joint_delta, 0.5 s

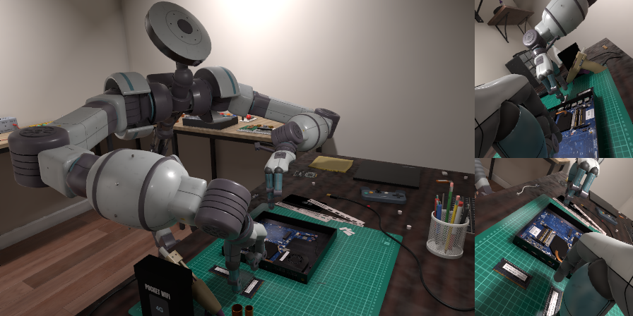R joints 122 45 -94 77 127 -79 -85, 782 -224 788, -2 0 -100, -36 93 1, 39, tips 21 17 153, 21 99 155, 9 54 93. L joints 95 55 -70 132 45 -41 33, 631 9 832, 25 -32 -91, -57 71 -41, 0, tips 29 -55 100, 26 -59 153, 8 -54 93. Torso joints 281. Base. Camera 1281 -628 1273, -75 59 -31, 62 78 -3

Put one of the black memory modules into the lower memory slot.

R495500496500501506496501t500500500i500500500m500500500 Lt500500499i500501500m500500501 B500500500
